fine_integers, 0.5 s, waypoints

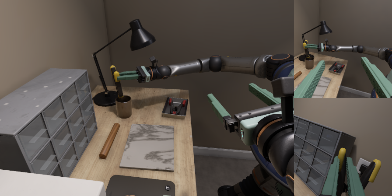R 716 -198 236, 84 53 9, 50 -83 25, 14. L 341 187 375, 20 -98 -7, -95 -21 23, 80. Camera 466 581 579, 14 -86 -49, -99 -15 -2
71638,-19799,23627,-18090,-7866,-21426,1370,34139,18737,37516,14951,-9582,11490,8000

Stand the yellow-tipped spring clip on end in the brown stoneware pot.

71261,-21010,18753,-18105,-7862,-21430,0,34129,18735,37522,14946,-9583,11490,8000
